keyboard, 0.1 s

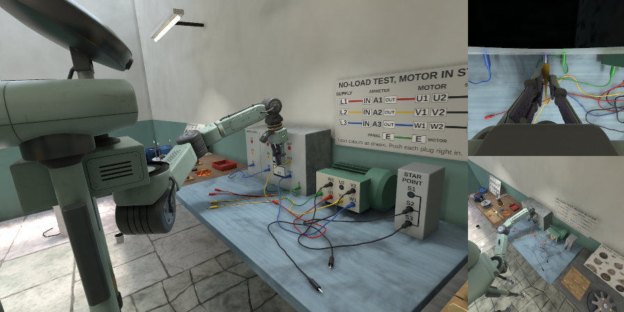R 186 283 1043, 15 98 9, 52 0 -86, 11. Base. Camera 437, -2 23 97, 100 8 0

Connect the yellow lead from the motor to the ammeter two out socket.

> d3 w2 x11
